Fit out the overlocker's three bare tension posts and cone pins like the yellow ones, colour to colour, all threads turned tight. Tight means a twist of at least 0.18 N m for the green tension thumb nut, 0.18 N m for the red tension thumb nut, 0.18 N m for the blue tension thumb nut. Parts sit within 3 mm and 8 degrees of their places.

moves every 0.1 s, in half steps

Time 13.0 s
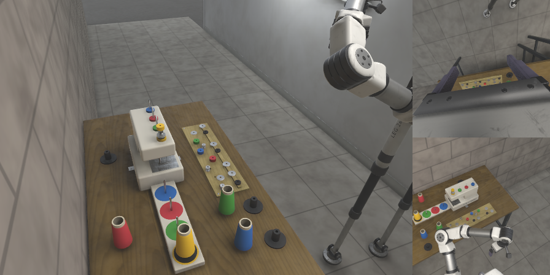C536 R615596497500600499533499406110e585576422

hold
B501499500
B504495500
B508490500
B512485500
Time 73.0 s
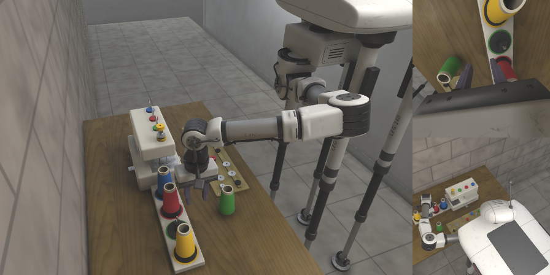C536 R494669402499600499405499467047e581595398

R594486558
R589492553
R579496546
R559498535
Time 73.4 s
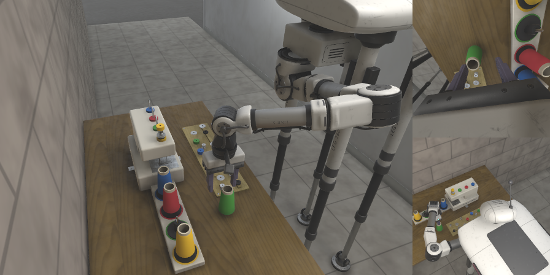C536 R512667412499600499405499467063e599592402

R536498523
R517500511
R505500503
hold
R500500500
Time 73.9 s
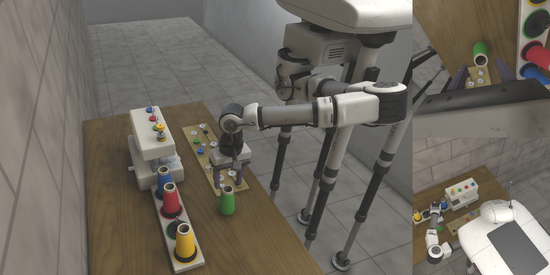C536 R516667414500600500405500467063e604591404

hold
hold
R500514500
R502528500
R502536500
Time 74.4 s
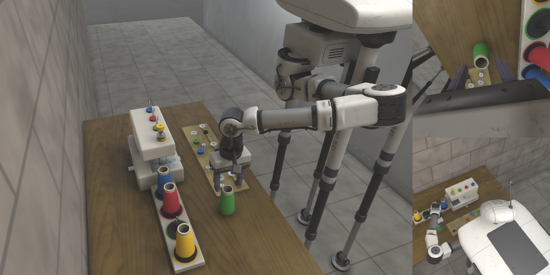C536 R516671414500600500405500467063e603592403

R500536500
R498530500
R500520500
hold
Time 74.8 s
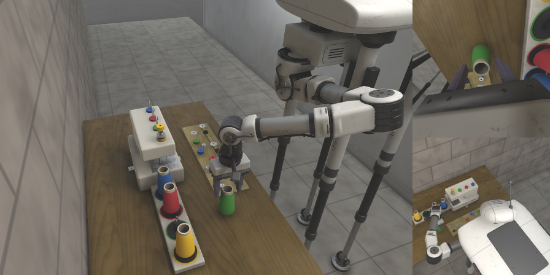C536 R516677414500600500405500467063e602595402

R500502500
R500500500500500500475
hold
hold
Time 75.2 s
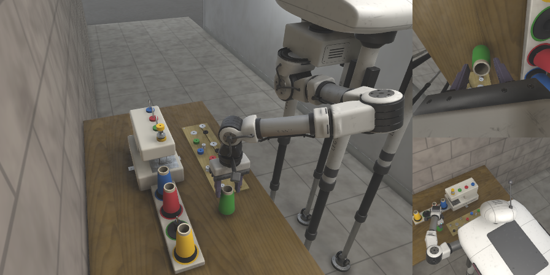C536 R516677414500600500405500467047e602595402

hold
hold
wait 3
R493480495
R481458490
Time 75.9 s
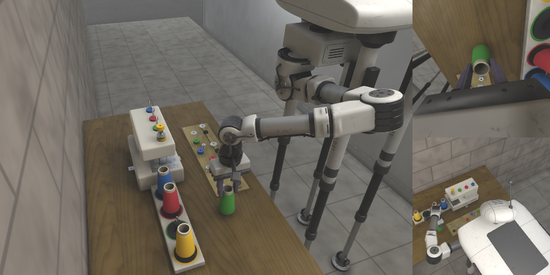C536 R515675414500600500405500467040e602595402

R456448475
R432446459
R421446454
R420446452e428496487
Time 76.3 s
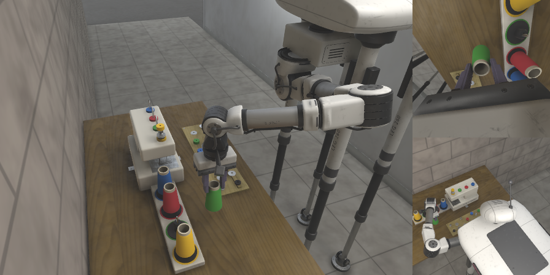C536 R503664407500600500405500467040e591591400

R425450455e430496490
R430456460
R444470467
R453484471
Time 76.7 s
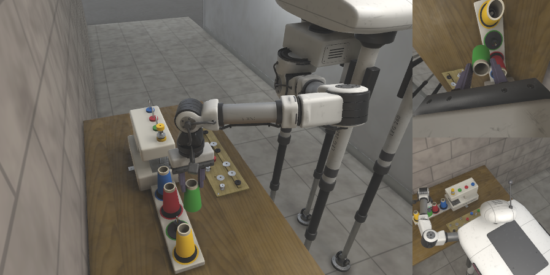C536 R488655398500600500405500467040e578590399

R455494471
R453500471
R465514481
R481526490
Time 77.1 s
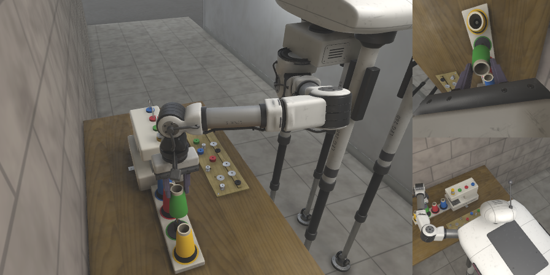C536 R479655392500600500405500467040e568591399

R493530495
R498528498
R500518500
hold
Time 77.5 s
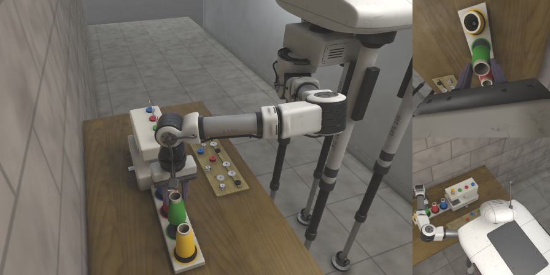C536 R478661392500600500405500467040e567594398

hold
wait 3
R500502500
R500504500
R500508502
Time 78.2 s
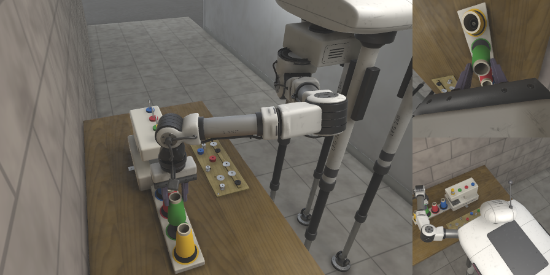C536 R478662392500600500405500467040e567594398

R500510502
R502512500
R502512500
R500510500
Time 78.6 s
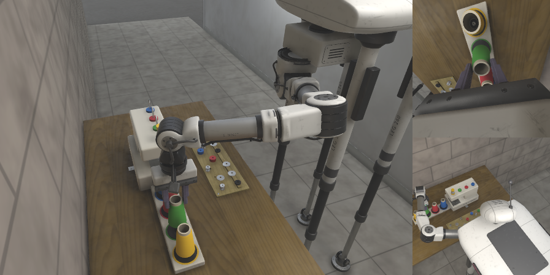C536 R478664392500600500405500467040e568595398

R500510500
R500510500
R500510500
R500510500
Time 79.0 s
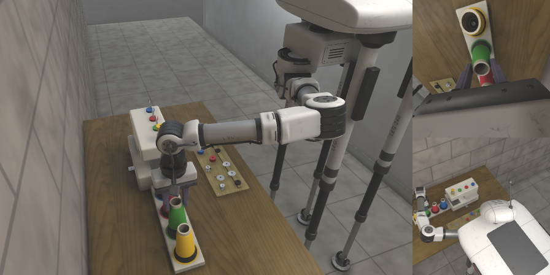C536 R478666392500600500405500467040e567597397

R500510500
R500510500
R500510500
R500512500
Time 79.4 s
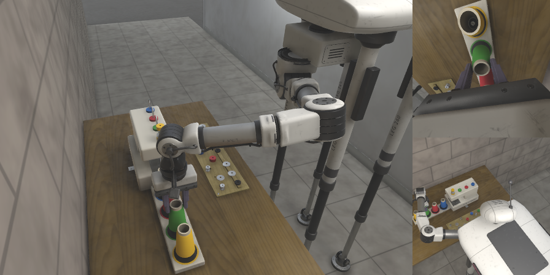C536 R478669392500600500405500467040e567598397

R500512500
R500510500
R500506500
R500504500
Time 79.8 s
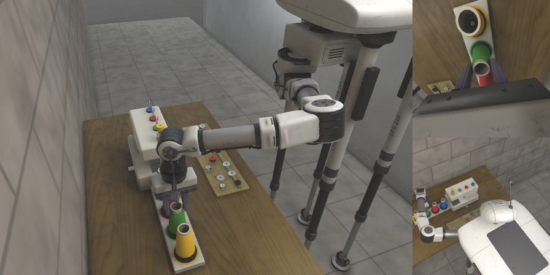C536 R478671392500600500405500467040e567599397

hold
hold
R500500500500500500513
hold
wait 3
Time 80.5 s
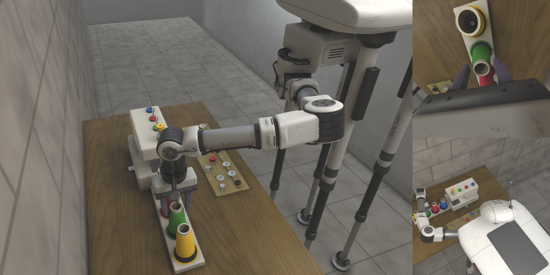C536 R478671392500600500405500467053e567599397

hold
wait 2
R500486500
R500472502
R500462500
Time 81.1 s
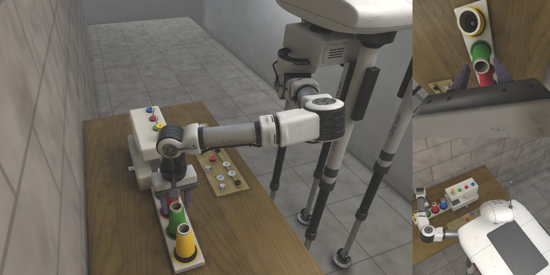C536 R478668392500600500405500467053e567597397

R500458500
R500466500
R500478500
R500490500
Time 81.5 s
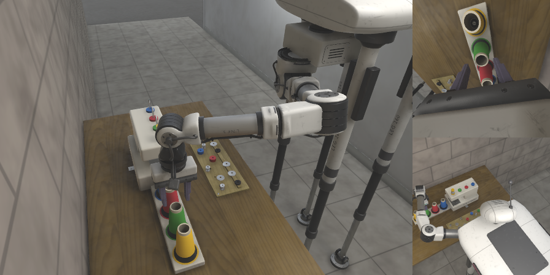C536 R478661392500600500405500467053e568594398

R500496500
hold
hold
B499500500
B492495500
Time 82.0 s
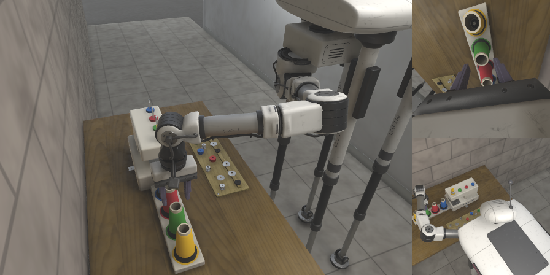C536 R478661392500600500405500467053e568594398

B480487499
B467479499
B458473499
B455472499
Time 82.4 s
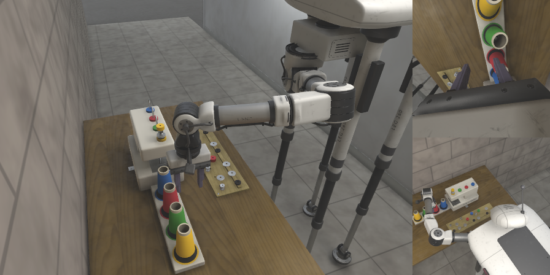C536 R489660406500600500405500468053e576594410

B459474499
B467479499
B480487499
hold
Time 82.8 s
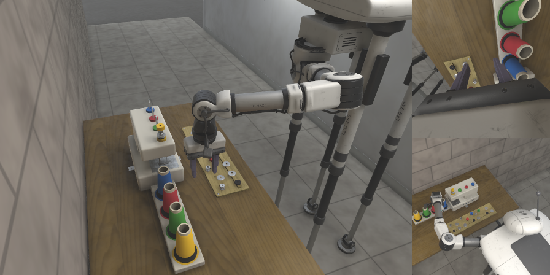C536 R498660419500600499405500468053e587594424

hold
hold
hold
hold
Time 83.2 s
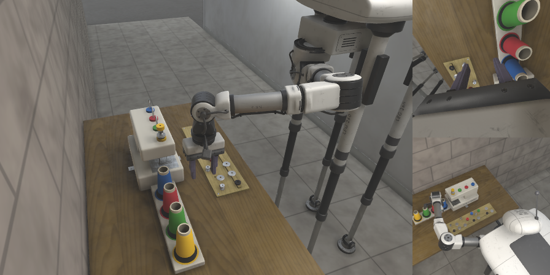C536 R497660418500600500405500468053e587594423

hold
R501504506500508500480
R503506516500518500500
R505508523500528500500
